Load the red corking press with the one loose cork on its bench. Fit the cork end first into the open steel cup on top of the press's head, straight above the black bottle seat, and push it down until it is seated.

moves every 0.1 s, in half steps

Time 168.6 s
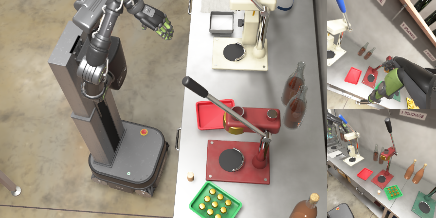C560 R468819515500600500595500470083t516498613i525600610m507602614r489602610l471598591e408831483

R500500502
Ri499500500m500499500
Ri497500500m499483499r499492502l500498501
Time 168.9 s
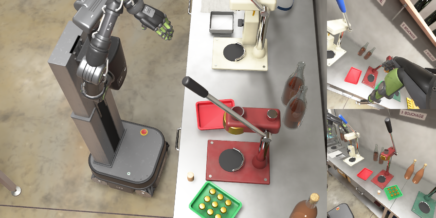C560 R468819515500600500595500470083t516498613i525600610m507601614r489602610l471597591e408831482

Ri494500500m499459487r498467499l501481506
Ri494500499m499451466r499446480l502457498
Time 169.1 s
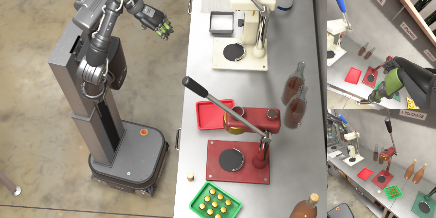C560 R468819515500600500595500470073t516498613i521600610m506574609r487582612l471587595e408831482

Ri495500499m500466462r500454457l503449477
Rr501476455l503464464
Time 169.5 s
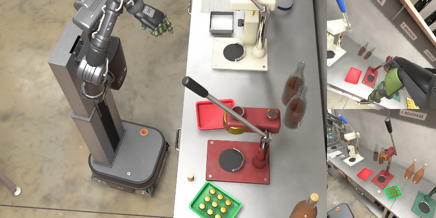C560 R468819515500600500595500470061t516498613i517600609m506550575r488546566l474543561e408831482

Rm500499495r500500497l500501494
R503508496t500506500i499495502m500500497
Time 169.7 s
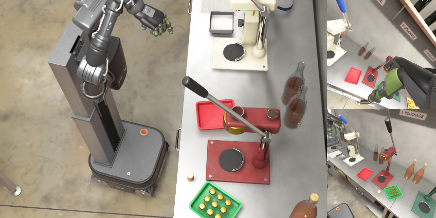C560 R468820515500600500595500470060t516498613i517600609m506549572r488546564l474544559e408831482

R506522489498500500500t500512500i499490503r500500499
R511540475494498501500
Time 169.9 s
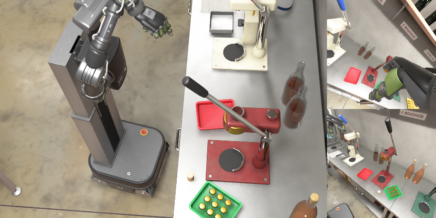C560 R469822514500600499595500470050t516506614i517594611m506550571r488546564l474544558e408831480

R513554464492498501500t500509500i500491502
R516570454487496502500i500497501m500500499
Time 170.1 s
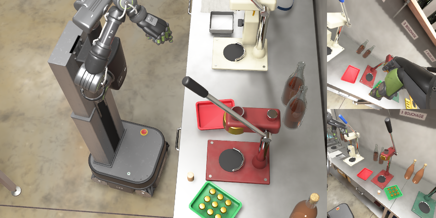C560 R470828509500600496596499471043t516510613i517590612m506550571r488546564l474544558e406833475

R519582449486496501500t501517499i501486502m500500498r500500498l500500498e490532433
R522590445481496503500t500501500i500499500m500501500r500501500l501500500e492538433
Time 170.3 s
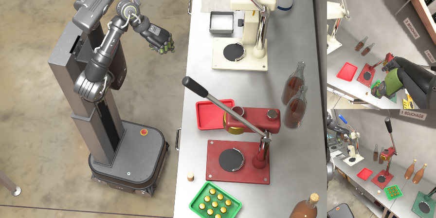C560 R472837504499600491596498472034t517517613i517584613m506550570r488546563l474544557e405836468

R523592443481494503500t500509499i500492501m500500499r500500499
R523596443477494502500t499493500i499505499m500500501r500500501l500500501
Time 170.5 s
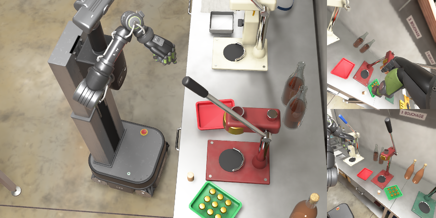C560 R475847497499599484597497475032t516518613i517582613m506550570r488546563l475544558e404840462

R520592445477494502500t500495500
R521594443475494504500
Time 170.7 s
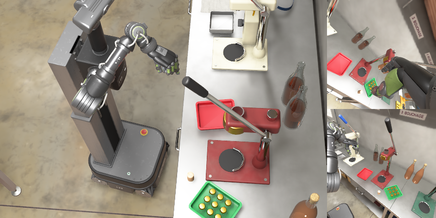C560 R476856491498597476597496477037t516514613i517584613m506550570r488546563l474544558e402843457

R521594443475492504500e493542458
R521594443473492503500e495544460
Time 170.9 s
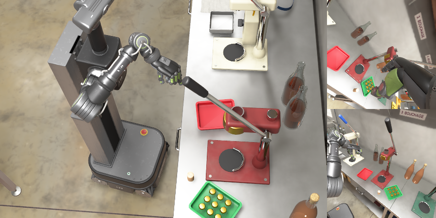C560 R479866485498594467598495480038t516513613i517584613m506550571r488546564l474544558e402847453

R521596443473492501500e496544465
R522594445473494501500e496540469
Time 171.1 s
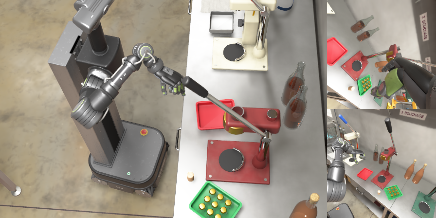C560 R481875478498591458598494483039t516512613i517584613m506550571r488546564l474544558e401852449

R520594445473494503500
R520594447473492503500
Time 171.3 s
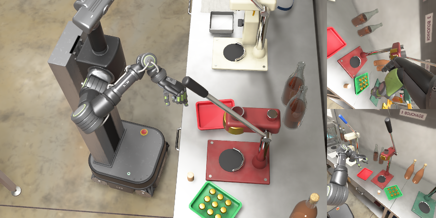C560 R483885472498587450599494486039t516512613i517584613m506550571r488546564l474544558e401856447

R520592445473492501500
R520594445473492501500
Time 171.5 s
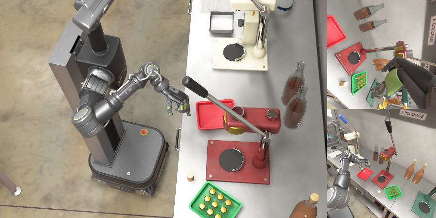C560 R485894466499581442599493489039t516512613i517584613m506550571r488546564l474544558e400860444

R520594445475494502500
R520596447475494502500
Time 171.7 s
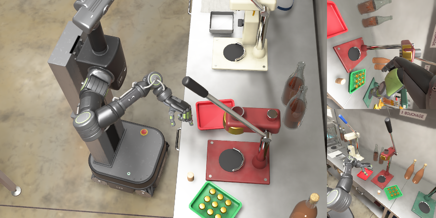C560 R487904460500576435599494492039t516512613i517585613m506550571r488546564l474544558e400863442

R520598447475494502500e507542483
R518598448477494502500
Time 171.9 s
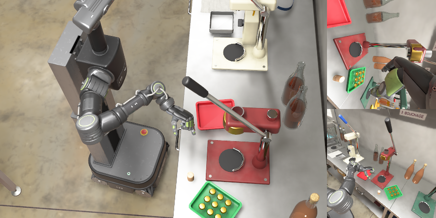C560 R489914455501571429600494495039t516512613i517585613m506550571r488546564l474544558e401867441

R515600452479494502500
R514602454480494500500
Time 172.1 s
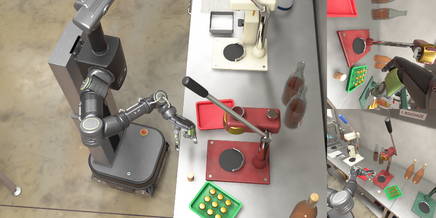C560 R490924450502565424600495497039t516512613i517585613m506550571r488546564l474544558e403871440

R512604455482494501500
R511604459486496501500
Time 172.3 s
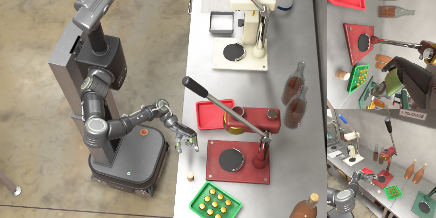C560 R491935445503561421600495500039t516512613i517585613m506550571r488546564l474544558e406873440

R509602463490498500500
R509590473494498499500e551504511
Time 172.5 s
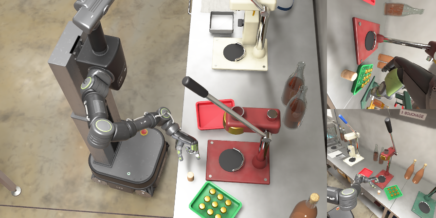C560 R492945441503558419600495500039t516512613i517585613m506550571r488546564l474544558e410874440

R506576481e564478526
R502556486e565468534
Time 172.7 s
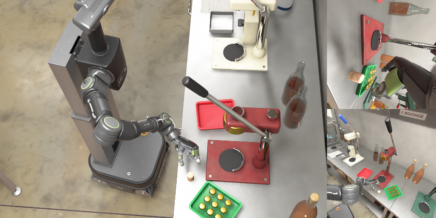C560 R492953439504558418600495501039t516512613i517585613m506550571r488546564l474544558e416873442

R501538492e550474529
R501520496e527488517
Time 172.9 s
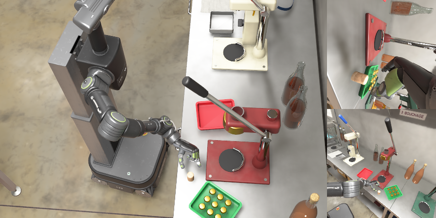C560 R493956438504557418600495501039t516512613i517585613m506550571r488546564l474544558e422870445

R498508500
hold
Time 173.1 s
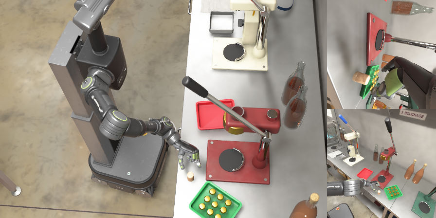C560 R493957438504558418600495501039t516512613i517585613m506550571r488546564l474544558e423870446

hold
hold
hold
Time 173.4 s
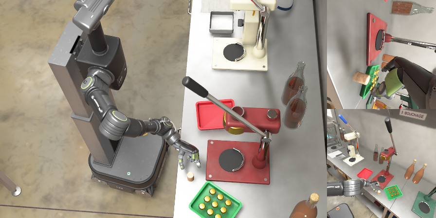C560 R493957438504558418600495501039t516512613i517585613m506550571r488546564l474544558e423870446

hold
R500496502
R499496504
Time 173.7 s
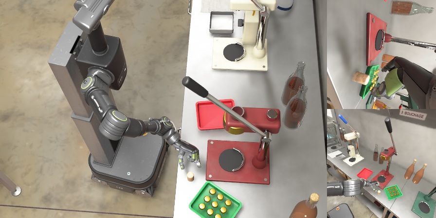C560 R493956438504558418600495501039t516512613i517585613m506550571r488546564l474544558e423870446

hold
hold
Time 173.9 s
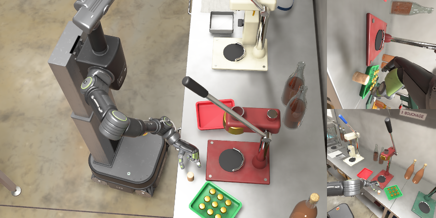C560 R493956438504558418600495501039t516512613i517585613m506550571r488546564l474544558e423870446

hold
hold
R500498502
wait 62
R496510497t500502500i500501500e513498508
R495524493e533492522
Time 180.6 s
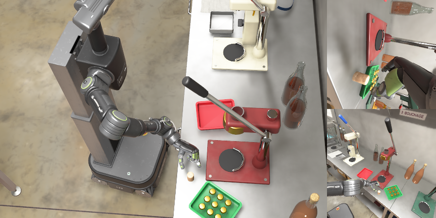C560 R492957438504558418600495501038t516512613i517585613m506550571r488546564l474544558e424869447

R494536489e547490533
R494538489t500503500i500497500e550492538
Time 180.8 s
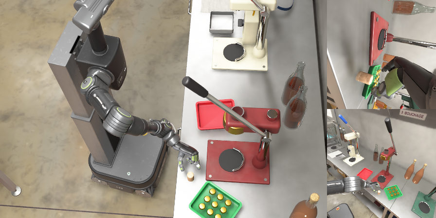C560 R492961437504558418600495501037t516514613i517585613m506550571r488546564l474544558e428868450

R494534487t500505500i500495501e546498537
R496528489i500496500e537502531
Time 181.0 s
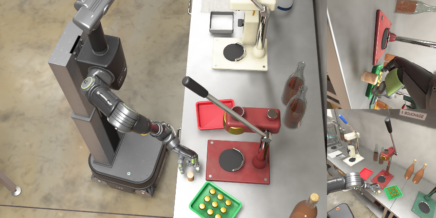C560 R491964435504558418600495501034t516516613i517582613m506550571r488546564l474544558e433868454

R500518490t500504500e527504521
R499514494t500503500i500498500e518504513
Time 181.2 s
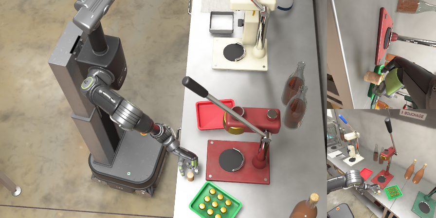C560 R491967434504558418600495501030t517518613i517578613m506550571r488546564l474544558e436868456

Ri500502500
hold
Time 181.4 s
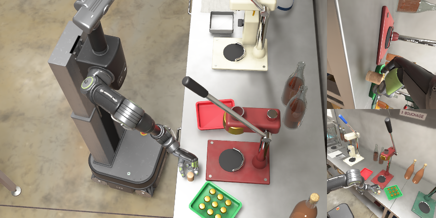C560 R491968433504558418600495501028t517520613i517577613m506550571r488546564l474544558e437869457

hold
Rt499505500i500495500
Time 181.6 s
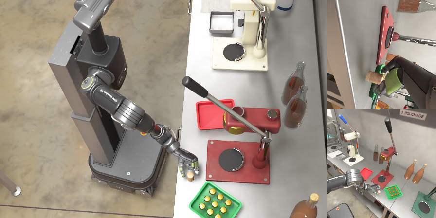C560 R491968434504558418600495501028t517520613i517580613m506550571r488546564l474544558e437868457

Ri500495500
Rt500505500
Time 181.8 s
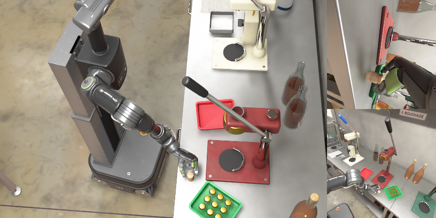C560 R491968434504558418600495501024t516523613i517576613m506550571r488546564l474544558e437868457

Rt500502500i500499500
Rt501506499i501495500m500500499r500500499l500500499
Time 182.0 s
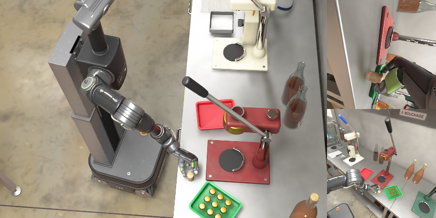C560 R491968434504558418600495501021t516525613i518575613m506550571r488546564l474544558e437868457

Rt500501500i500501500m500500501r501500500l501500500
Rt501507499i501494500m500500499r500500499l500500499
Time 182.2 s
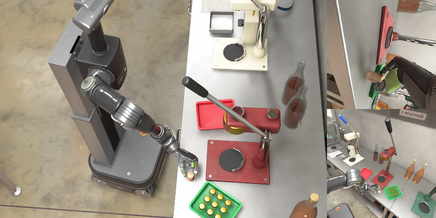C560 R491968434504558418600495501018t516527613i518573613m506550570r488546563l474544558e437868457

Rt500499500i500501500m500500501r500500501l500500501
Rt500504500i501495499
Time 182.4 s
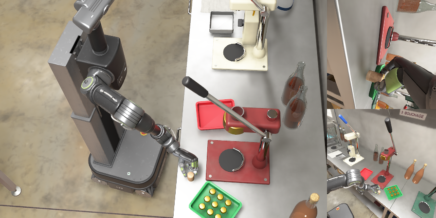C560 R491968434504558418600495501017t516528613i518572613m506550571r488546563l474544558e437868457

hold
Rt501511498i501490499m500500498r500500498l500500498
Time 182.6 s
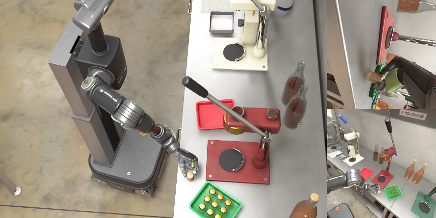C560 R491968434504558418600495501016t516527614i519569613m506550571r488546564l474544558e437868457

Rt502518494i501487498l501500498
Rt502519493m500499497
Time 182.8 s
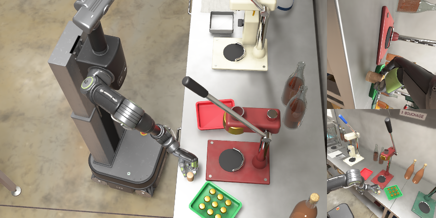C560 R491968434504558418600495501015t516528613i518568613m506550569r488546562l474544557e437868457

Rt503523493i502484497m500500497r500500498l501500498
Rt503521493r500500498
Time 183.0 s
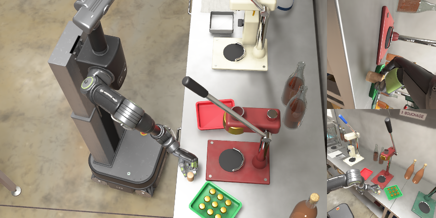C560 R491968434504558418600495501014t515529613i518568613m506550567r488546561l475544556e437868457

Rt503521494m500500497r500500498l500500498
Rt503520494r500500498l500500498
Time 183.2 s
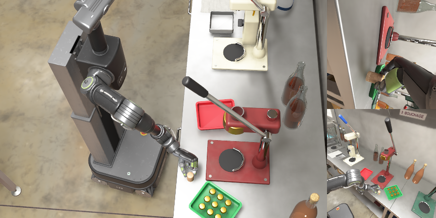C560 R491968434504558418600495501014t515528613i518568613m506550566r488546560l475544555e437868457

R500496502
R500486502t504521494m500500498r500500498l500500498
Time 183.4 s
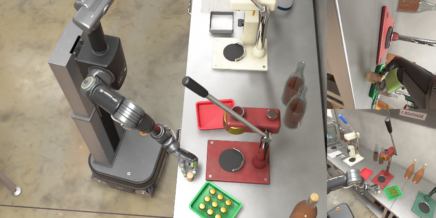C560 R491967434504558418600495501014t515528614i518567613m506550565r488546559l475544554e437868457

R500470502
R498448502
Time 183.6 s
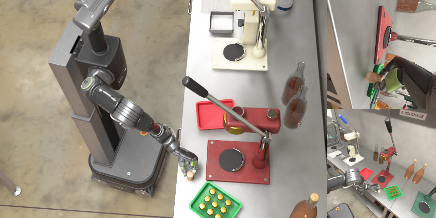C560 R491964434504558418600495501014t515528614i518567613m506550564r488546558l475544553e436866457

R498430502m500500498r500500498l500500499
R499412504498500500500
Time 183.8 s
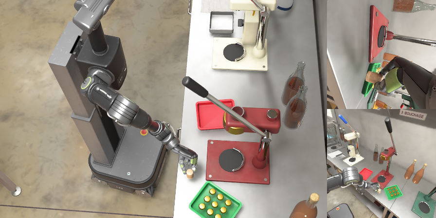C560 R491957434504558418600495501014t515528614i518567613m506550563r488546557l475544552e433861457

R501396504
R505386507498498502500
